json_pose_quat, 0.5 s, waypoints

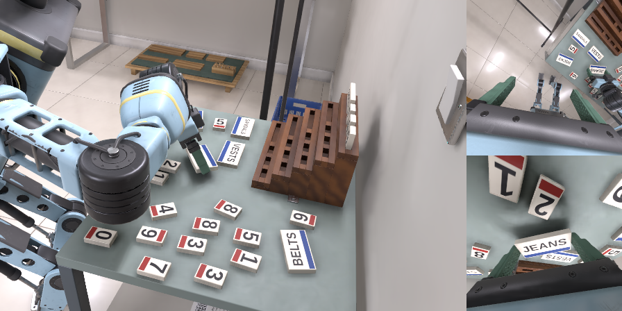R 481 -186 36, 39 1 -92, -14 99 -4, 99. L 474 154 384, 0 0 -100, 0 -100 0, 110. Base. Camera 356 -959 594, 22 79 -58, 97 -21 8
{"right": {"position": [0.481, -0.186, 0.036], "rotation": [0.201, -0.071, 0.977, -0.008], "gripper": 0.099}, "left": {"position": [0.474, 0.154, 0.384], "rotation": [0.000, 1.000, 0.001, 0.000], "gripper": 0.110}, "base": [0.000, 0.000, 0.000]}

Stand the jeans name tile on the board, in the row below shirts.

{"right": {"position": [0.566, -0.173, 0.106], "rotation": [0.241, -0.410, 0.860, -0.186], "gripper": 0.089}}
